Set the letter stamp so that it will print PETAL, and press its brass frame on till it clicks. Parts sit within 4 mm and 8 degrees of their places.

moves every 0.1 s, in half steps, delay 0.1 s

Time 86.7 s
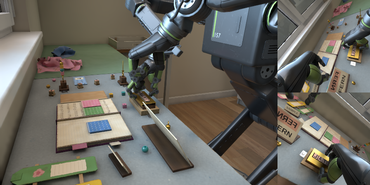C521 R506579423508600496406507466028t516519608i516578608m507545562r489543556l478542551e498494496 L503548378500600501594501465014t515474625i515432625m506457574r490460566l478461560e588483329

R506500504505500488500
R509500503
R509500503497500505500
R509500503494500513500
R508502504495500516500
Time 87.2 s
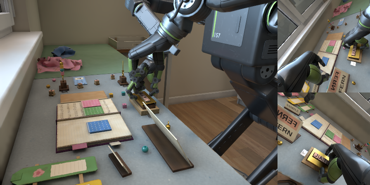C521 R507579424512599497406510467027t515519607i516579608m507545562r489543556l478542551e498493497 L503548378500600501594501465014t515474625i515432625m506457574r490460566l478461560e588482329

R506502504495500516500
R503502503495500512500
R500504500
R498502501
hold
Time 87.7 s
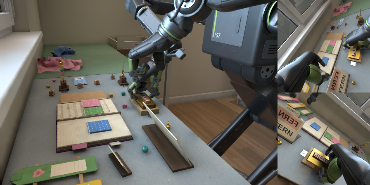C521 R507580423502600493406500466027t515519607i516579608m507545562r489543556l478542551e497495495 L504548378500600501594501465014t515474625i515432625m506457574r490460566l478461560e588482329

hold
hold
Rt501522492i505474489m500500501
R501502502t502526489i506470486
R501504502t501527488i505470485
Rt501527488
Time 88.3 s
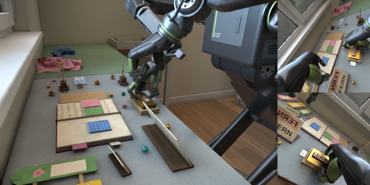C521 R506580424502600494406500467027t517519607i519578609m507545563r489543556l478542551e497495495 L504548379500600501594501465014t515474625i515432625m506457574r490460566l478461560e588483329

R501508497
R501512497
R502516499
R500518500
R500520500t502528488i495471485m500500499
